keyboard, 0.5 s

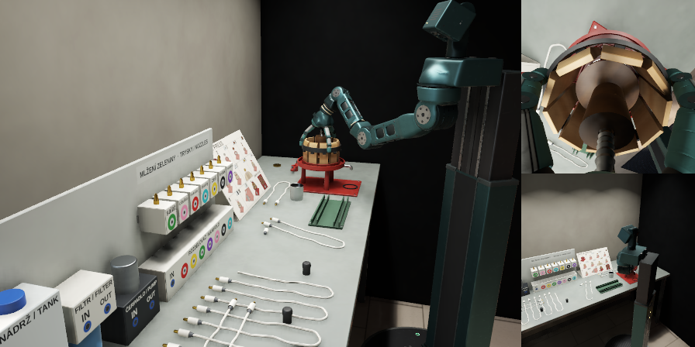R 274 445 1911, -1 100 0, 95 1 -31, 148, tips 0 -94 146, 79 46 147, -79 46 147. Base. Camera 637, 0 29 96, 100 1 0

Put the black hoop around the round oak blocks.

> r5 e1
